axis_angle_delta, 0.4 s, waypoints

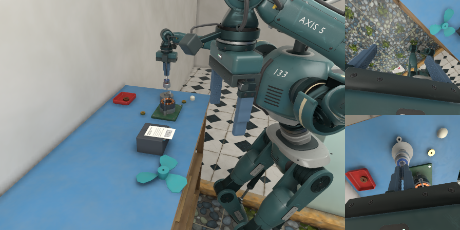R 399 -552 160, 0 0 -100, -90 43 0, 7. L 442 370 415, 0 0 -100, 0 -100 0, 110. Base. Camera 619 747 635, -17 -85 -49, -98 19 1

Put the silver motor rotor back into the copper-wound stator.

right position: 0.6 3.9 7.8; rotation: 0.03 -1.00 -0.04 0.2; gripper: 0.0
left position: 0.0 0.0 0.0
base: 0.0 0.0 0.0
